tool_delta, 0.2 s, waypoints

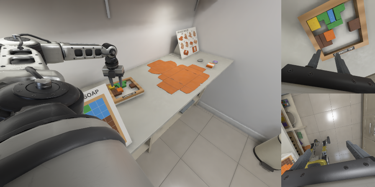R 413 104 -61, 0 100 0, 66 0 -75, 110. L -150 385 511, 2 100 0, 100 -2 -7, 45. Base. Head 49 42. Camera 497, 0 67 74, 100 0 0

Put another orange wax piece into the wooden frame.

R500500500 L500500500500500500500 B500500500 E500500
